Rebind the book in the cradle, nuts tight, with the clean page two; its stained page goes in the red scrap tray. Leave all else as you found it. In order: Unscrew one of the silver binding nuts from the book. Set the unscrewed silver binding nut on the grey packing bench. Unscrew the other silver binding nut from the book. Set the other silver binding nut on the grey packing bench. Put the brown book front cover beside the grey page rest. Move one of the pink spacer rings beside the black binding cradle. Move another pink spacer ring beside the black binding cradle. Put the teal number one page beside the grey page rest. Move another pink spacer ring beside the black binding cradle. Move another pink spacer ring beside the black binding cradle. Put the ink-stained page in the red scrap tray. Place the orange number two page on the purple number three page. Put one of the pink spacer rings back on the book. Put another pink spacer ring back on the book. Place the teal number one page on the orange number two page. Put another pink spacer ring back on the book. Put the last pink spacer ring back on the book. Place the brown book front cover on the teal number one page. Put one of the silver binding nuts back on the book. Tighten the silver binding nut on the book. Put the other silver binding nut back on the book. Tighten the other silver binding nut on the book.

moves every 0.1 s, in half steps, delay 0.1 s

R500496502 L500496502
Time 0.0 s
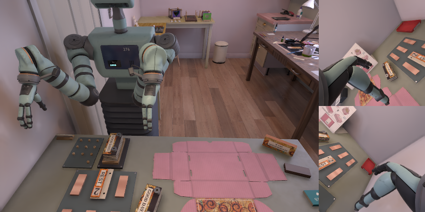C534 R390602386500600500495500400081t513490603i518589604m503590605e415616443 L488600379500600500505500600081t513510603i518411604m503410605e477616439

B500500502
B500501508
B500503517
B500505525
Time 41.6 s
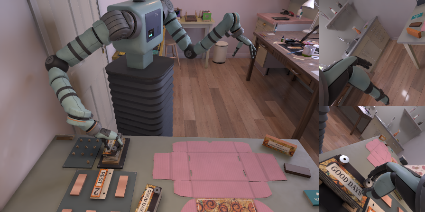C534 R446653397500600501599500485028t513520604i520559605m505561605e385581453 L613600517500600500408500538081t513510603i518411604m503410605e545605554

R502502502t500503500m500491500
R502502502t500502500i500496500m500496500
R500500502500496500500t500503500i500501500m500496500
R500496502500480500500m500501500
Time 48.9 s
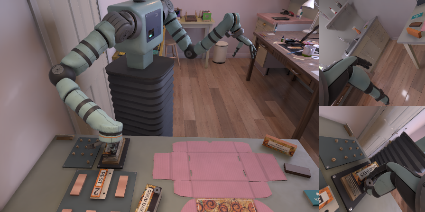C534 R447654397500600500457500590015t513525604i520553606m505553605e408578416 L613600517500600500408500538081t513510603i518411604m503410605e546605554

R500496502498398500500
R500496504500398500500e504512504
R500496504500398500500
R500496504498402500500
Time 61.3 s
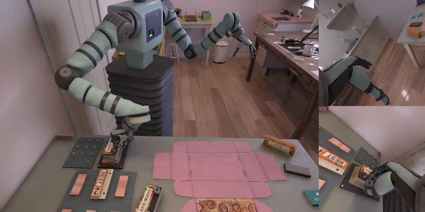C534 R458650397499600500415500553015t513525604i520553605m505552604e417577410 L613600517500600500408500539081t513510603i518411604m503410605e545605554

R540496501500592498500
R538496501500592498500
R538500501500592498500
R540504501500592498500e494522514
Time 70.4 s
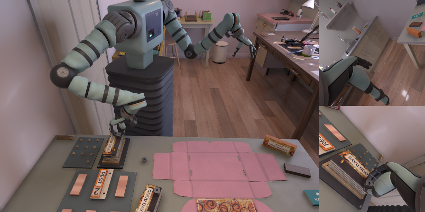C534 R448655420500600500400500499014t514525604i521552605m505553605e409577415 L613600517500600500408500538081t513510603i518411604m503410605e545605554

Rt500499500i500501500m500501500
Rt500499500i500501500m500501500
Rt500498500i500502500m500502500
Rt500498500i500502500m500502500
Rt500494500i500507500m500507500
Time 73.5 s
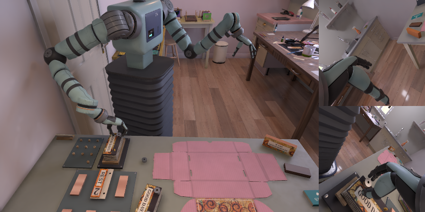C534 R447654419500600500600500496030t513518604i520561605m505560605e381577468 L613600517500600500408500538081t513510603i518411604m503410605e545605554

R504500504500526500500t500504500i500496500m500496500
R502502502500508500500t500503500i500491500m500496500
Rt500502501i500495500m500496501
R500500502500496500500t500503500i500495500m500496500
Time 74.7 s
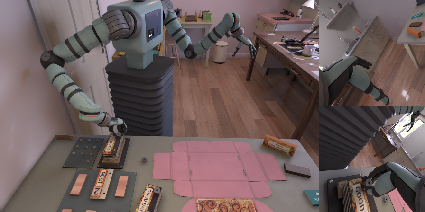C534 R448655420501600500573500569016t513525604i520554605m505553605e387574441 L613600517500600500408500539081t513510603i518411604m503410605e545605555

R502496502500398502500t500512496m500495498
R502498502500398502500i499493498e551500427
R500498502500400500500
R500496502498400500500
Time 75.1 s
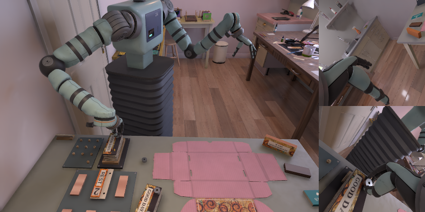C534 R448655420501600500503500600015t513525604i520554605m505553605e397574424 L613600517500600500408500539081t513510603i518411604m503410605e545605555

R500496502498398502500
R500496504500398502500e543506463
R500496504500400500500
R500498502498400500500
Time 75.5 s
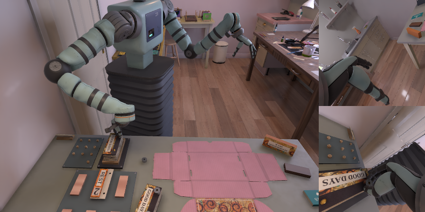C534 R448654420500600500432500573015t513525604i520554605m505553605e406574416 L613600517500600500408500538081t513510603i518411604m503410605e545605555

R500498504498400500500e518512490
R500496504500404500500
R500496504500422500500
R500496502500446500500t501509498i499495499m500496499e498510508
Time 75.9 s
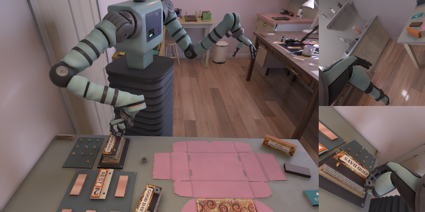C534 R448654420500600500400500508015t513525604i520553605m505553605e410576414 L613600517500600500408500538081t513510603i518411604m503410605e545605554

R498496502500474500500t500503500i500498500m500499500
Rt500499500i500501500m500501500
R500498504t500499500i500501500m500501500
Rt500499500i500502500m500502500
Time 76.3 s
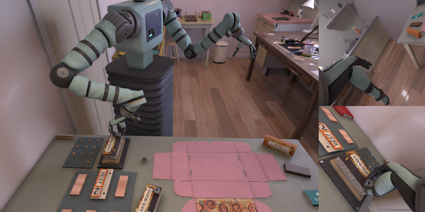C534 R448654420500600500400500491019t513523604i520555605m505554605e409577415 L613600517500600500408500538081t513510603i518411604m503410605e545605555

Rt500498500i500502500m500503500
Rt500494500i500506500m500507500
Rm500507500
Rm500505500
Rm500502500
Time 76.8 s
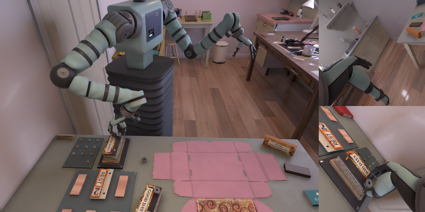C534 R448655420500600500400500491030t513518604i520560605m505561605e409577415 L613600517500600500408500538081t513510603i518411604m503410605e545605555

hold
hold
hold
R500496502498518500500
R500494502498542500500
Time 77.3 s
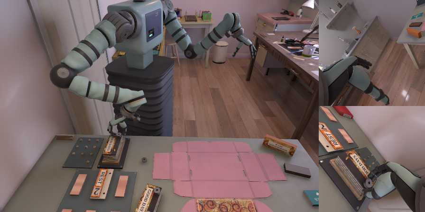C534 R448655420500600500400500497031t513517604i520561605m505562605e409577415 L613600517500600500408500538081t513510603i518411604m503410605e545605555

R498494500500568500500
R498494500500590500500e492488500
R500496502500600500500
R500496502500602500500e474490516
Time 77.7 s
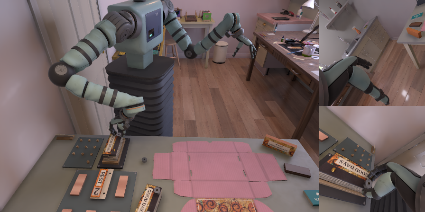C534 R448654420500600499417500556032t513517604i520561605m505562605e408574415 L613600517500600500408500539081t513510603i518411604m503410605e545605554

R498494502500600500500
R498494502500600498500
R498496502500600498500e455500543
R498498502500600500500
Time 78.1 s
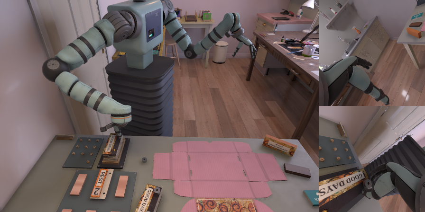C534 R448654419500600500480500598032t513517604i520561605m505562605e400573422 L613600517500600500408500539081t513510603i518411604m503410605e545605555

R498498502500602500500
R498496502500602498500
R498498502498600498500e450510583
R498498504498600500500
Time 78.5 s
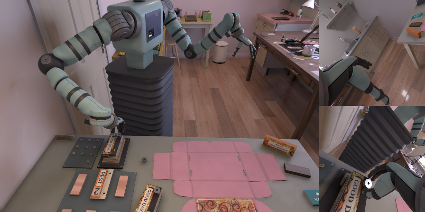C534 R448654419500600500555500583032t513517604i520561605m505562605e389573437 L613600517500600500408500539081t513510603i518411604m503410605e546605555

R500498504498600500500
R500498504498600498500
R500498504498600498500
R500498504500596498500t500502500i500498500m500497500e484512600
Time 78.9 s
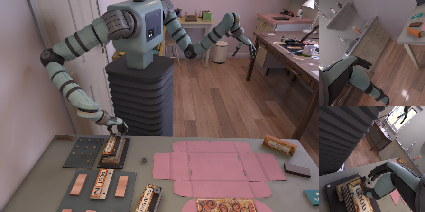C534 R448654419500600500598500521032t513517604i520561605m505562605e382574457 L613600517500600500408500538081t513510603i518411604m503410605e545605555

R502498504500576498500t500504500i499497500m500498500
R504498504498552500500t500502500
R502500504498526500500t500504500i500494500m500495500
R502504502500508500500t500504500
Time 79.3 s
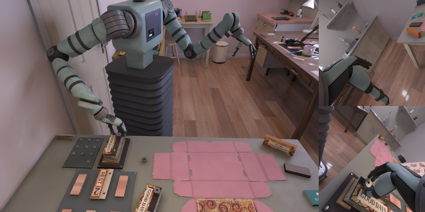C534 R448654419500600500598500479026t513520604i520558606m505559605e381577470 L613600517500600500408500538081t513510603i518411604m503410605e545605555

Ri500494500m500495500
R502498502500496500500t500504500i500500499m500495500
R500498502498480500500t500504500i500501500m500495500
R500498502498458500500t500502499i500497499m500499499e499492458
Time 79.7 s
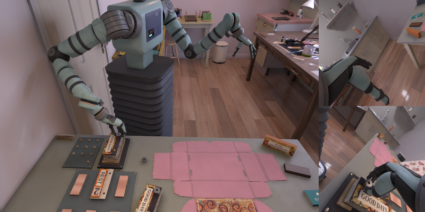C534 R448655419500600500599500484018t513524605i520555605m505553606e381577468 L613600517500600500408500539081t513510603i518411604m503410605e545605555

R500498502500430500500t500506498i499493499m500498498
R502498502500410502500t501511497i499490498m500496498
R502496500500400502500t501511497m500495498e524494404
R500496500502398500500t501510497m500496499
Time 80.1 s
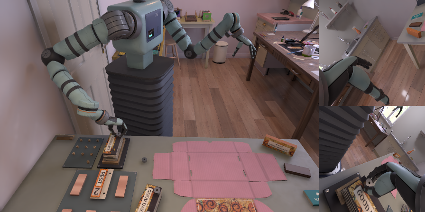C534 R448655420500600499589500545015t512525604i521553606m505552604e383575450 L613600517500600500408500538081t513510603i518411604m503410605e546605554

R500496500500398500500t502511497
R502498502500398502500t502512497m500496499
R502498502500400502500
R500496502500398502500
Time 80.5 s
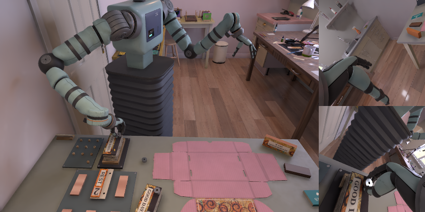C534 R448655419501600500532500595015t513525604i521553606m506552605e392573431 L613600517500600500408500538081t513510603i518411604m503410605e545605555

R500496502500398502500t502510497
R500498502500400500500t502512496i498492497
R500498502500400500500e545506459
R500496502498400502500
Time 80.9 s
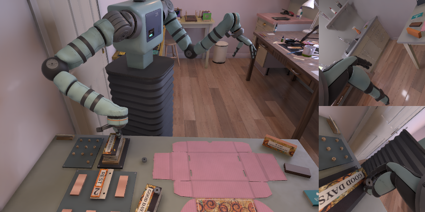C534 R448655420500600500456500590015t513525604i520554605m506552605e403573418 L613600517500600500408500538081t513510603i518411604m503410605e545605555

R500496502498398500500
R498498502500398500500e528512483
R498498502500400502500
R500498504500404500500e510514498
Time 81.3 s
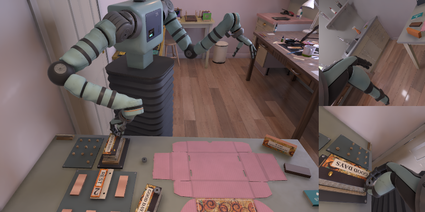C534 R448655420500600500406500533015t513525604i520553605m506552605e410575414 L613600517500600500408500538081t513510603i518411604m503410605e545605554

R500496502500424500500
R500498502498448500500t501509498i499494499m500497499
R498498502498474500500t500503499i500498499m500499499
R498498502500492500500t500499500i500501500m500501500
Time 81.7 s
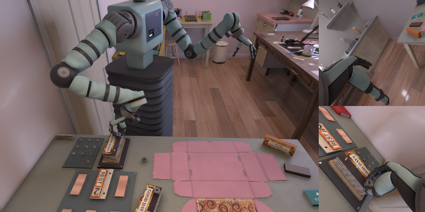C534 R448654420500600499400500491016t513525604i520554606m506552605e410576414 L613600517500600500408500539081t513510603i518411604m503410605e545605554

Rt500499500m500502500
R500496502t500499500i500502500m500502500
Rt500498500i500503500m500503500
Rt500494500i500506500m500507500
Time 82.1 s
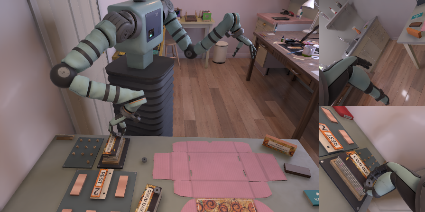C534 R448654420500600500400500490020t512523604i520556605m506555605e410576414 L613600517500600500408500538081t513510603i518411604m503410605e545605554

Rt500494500i500506500m500507500
hold
hold
hold
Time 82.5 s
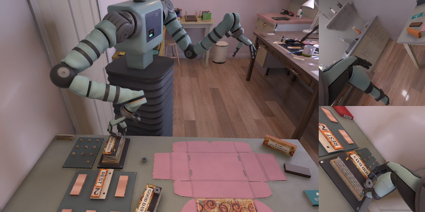C534 R448654420500600500400500490032t512517604i520562605m506562605e410576414 L613600517500600500408500538081t513510603i518411604m503410605e545605554

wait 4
R498496504
hold
hold
hold
R500498502500520500500e498502502
R500498502500544500500
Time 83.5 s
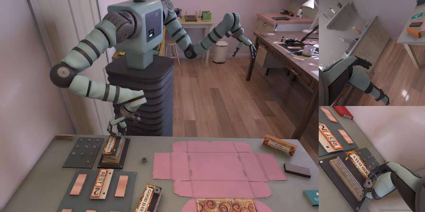C534 R448654420500600500400500496032t512517604i520562605m506562605e410576414 L613600517500600500408500538081t513510603i518411604m503410605e545605554

R500496502500570500500
R500494500500590500500e490488500
R500494500500600498500
R500494502500602498500
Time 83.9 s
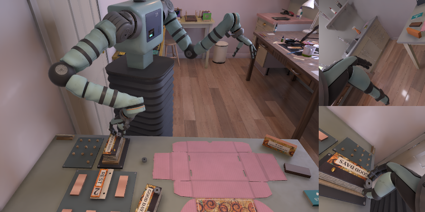C534 R448654420500600500418500557032t512517604i520562605m506562605e408574414 L613600517500600500408500538081t513510603i518411604m503410605e546605554

R498494502500600500500e468490523
R498496502500600500500
R498496502500600500500
R498498502500600500500e451502551
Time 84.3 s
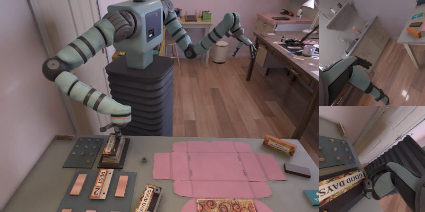C534 R448654419500600500481500598032t512517604i520562605m506562605e400572421 L613600517500600500408500539081t513510603i518411604m503410605e545605555

R498498502500600498500
R498498502500602498500
R498498502498600500500
R498498504498600500500
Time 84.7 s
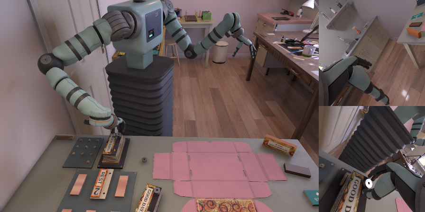C534 R448654419500600500555500583032t512517604i520562605m506562605e389572436 L613600517500600500408500539081t513510603i518411604m503410605e546605554

R500498504500600500500
R500498504500600498500e466510599
R500498504498600498500
R500498506498596500500t501503500i500497500m500498500
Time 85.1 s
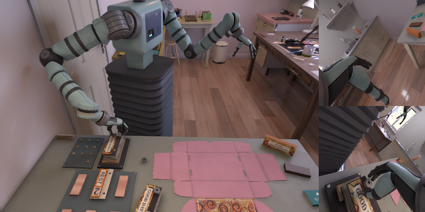C534 R448654419500600501598500520032t512517604i520562605m506562605e382574456 L613600517500600500408500539081t513510603i518411604m503410605e545605555

R502498504498576500500i500498500m500499500e491512578
R504498504498552498500t501507499i499496499m500497499
R504500504500526500500t500503500i500496500m500496500
R502502502500508500500t500503500i500495500m500491500
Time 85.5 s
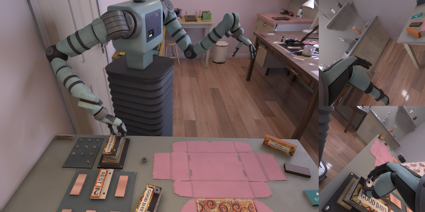C534 R448654420500600500598500478024t513522604i520558605m506559604e381576468 L613600518500600500408500538081t513510603i518411604m503410605e546605554

Rt500502501m500492501
R502500502500496500500i500495500m500496500
R500498502500480500500t500503500i500495500m500502500
R500498502498458500500t500502499i500499499m500498499
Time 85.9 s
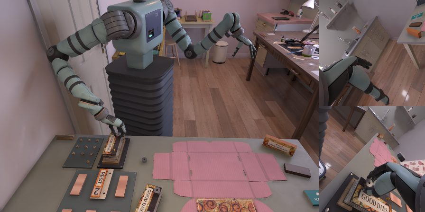C534 R448655420500600500599500484018t513523605i520554606m506554605e381575466 L613600517500600500408500538081t513510603i518411604m503410605e546605554

R500498502498432500500t500506498i499498499m500495499e507490432
R500498500500410502500t500506498
R502496500500400502500t500507498i499497499
R502496500500398500500t500508498i499496499m499495498
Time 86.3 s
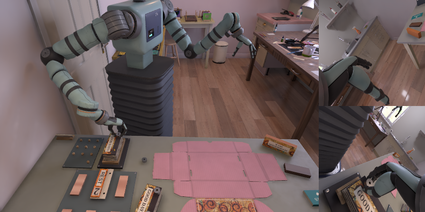C534 R448655420500600499589500545017t513524604i520554605m506553605e383573449 L613600517500600500408500538081t513510603i518411604m503410605e545605554

R502496502502398500500t500509498i499495499
R500496502500398502500t500511497i499494498m500495498
R500496502500398502500m500495498
R502496502500398502500t500512497i499493498m500494498e551500429
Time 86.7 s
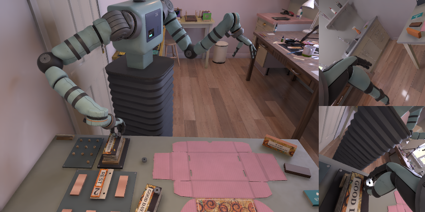C534 R448655419501600500532500595015t513525604i520554605m505552605e392572430 L613600517500600500408500539081t513510603i518411604m503410605e546605554

R502496502500398502500
R500496502500398500500
R500496504500398500500
R500498504498398502500e543508465
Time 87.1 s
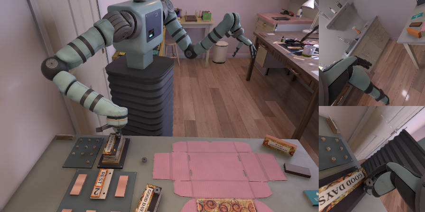C534 R448654420501600500456500590015t513525604i519554605m505552605e403572417 L613600517500600500408500538081t513510603i518411604m503410605e546605554

R500498504498400500500
R498496502500400500500
R498496502500400500500e522512490
R500496504498404500500
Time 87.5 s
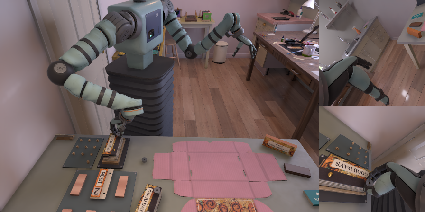C534 R448654420500600500406500534015t513525604i519554605m505552605e410574413 L613600517500600500408500538081t513510603i518411604m503410605e546605554

R500498504498422500500
R498498504500448500500t500509498i500495499m500496499e498510506
R498496502500474500500t500503499i500498499m500499499
Rt500499500i500501500m500501500
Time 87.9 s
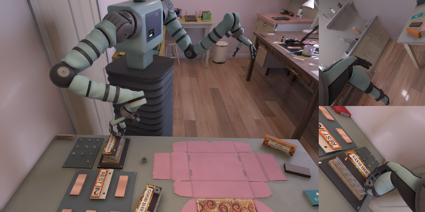C534 R448654420500600500400500491016t513525604i520554605m505552605e410576414 L613600517500600500408500538081t513510603i518411604m503410605e546605554

Rt500499500i500502500m500501500
Rt500499500i500502500m500502500
R500496504500500500500t500498500i500503500m500503500
Rt500494500i500506500m500508500
hold
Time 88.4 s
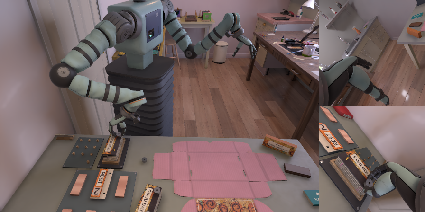C534 R448654420500600500400500491021t513522604i520557605m505555605e410576414 L613600517500600500408500538081t513510603i518411604m503410605e546605554

hold
hold
hold
hold
hold
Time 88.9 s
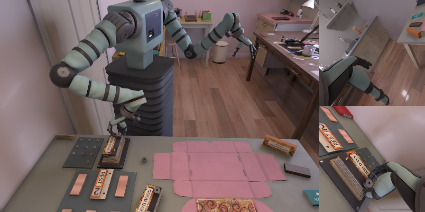C534 R448654420500600500400500491032t513517604i520561605m505562605e410576414 L613600517500600500408500538081t513510603i518411604m503410605e546605554

R498496502500520500500
R498496502500544500500
R500496502500568500500e500494498
R500496500500590500500
